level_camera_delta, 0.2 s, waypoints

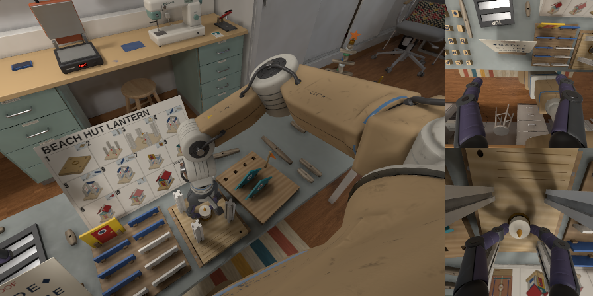R -53 632 300, 0 100 0, -83 0 -56, 32, tips 0 -24 146, 0 25 146. L -378 334 43, 0 100 0, 79 0 62, 126, tips 0 75 146, 0 -74 147. Base. Head -38 48. Camera 678, 0 75 67, 100 0 0

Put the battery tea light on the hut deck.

R501501501500500500486t500512497i500483495 L500500500500500500500 B501500500 E504500
